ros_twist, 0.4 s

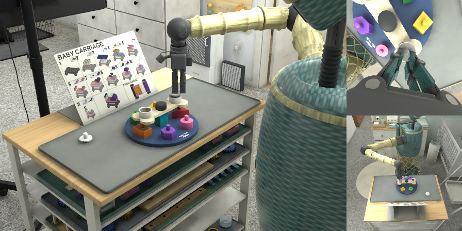R 616 -380 154, 1 0 -100, 37 -93 0, 14. Base. Camera -17 1059 871, 37 -80 -47, -91 -41 -2

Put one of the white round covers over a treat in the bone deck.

twist: {linear: {x: 0.000, y: -0.001, z: -0.028}, angular: {x: 0.00, y: 0.00, z: 0.00}}
gripper: {position: 0.000}
cmd_vel: {linear: {x: 0.000, y: 0.000}, angular: {z: 0.000}}
